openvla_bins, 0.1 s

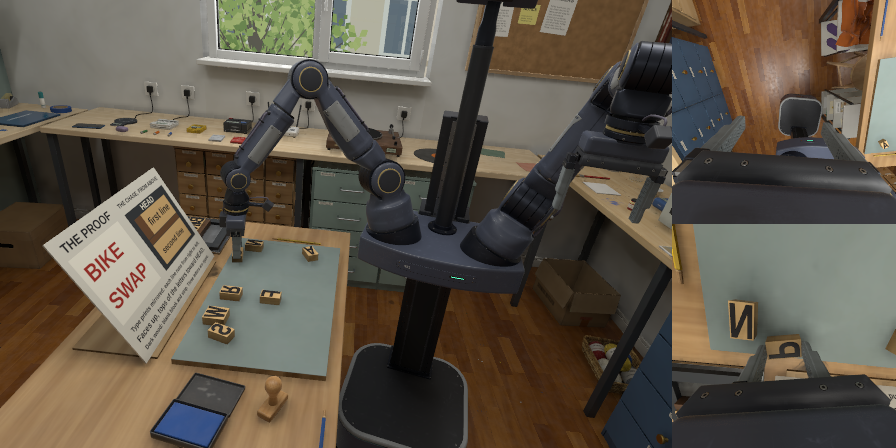R -284 72 1178, -9 89 45, 14 46 -88, 49. L 441 -27 691, -8 89 45, -96 -20 21, 110. Base. Camera 667, 8 -89 -45

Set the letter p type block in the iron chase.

128 121 125 128 129 128 107 128 128 128 128 128 128 255 128 128 128
